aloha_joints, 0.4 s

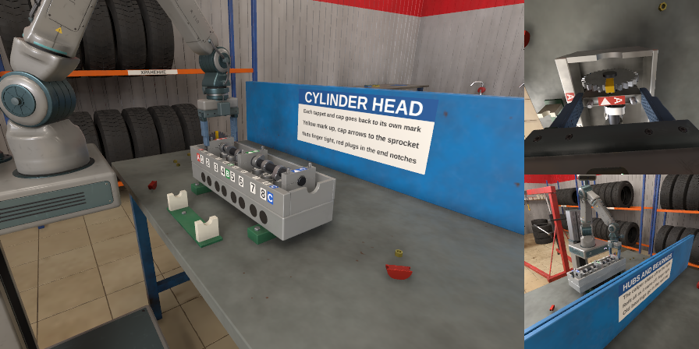R joints 34 26 34 121 -23 39 -75, 481 -44 949, 1 -1 -100, 100 0 1, 83. Torso joints 544. Base. Camera 78 -841 1156, 54 77 -34, 82 -57 -1
[0.591, 0.459, 0.585, 2.105, -0.409, 0.677, -1.307, 0.75, 0.544, 0.000, 0.000, 0.000]

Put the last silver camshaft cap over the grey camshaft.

[0.589, 0.461, 0.583, 2.105, -0.411, 0.675, -1.305, 0.87, 0.544, 0.000, 0.000, 0.000]
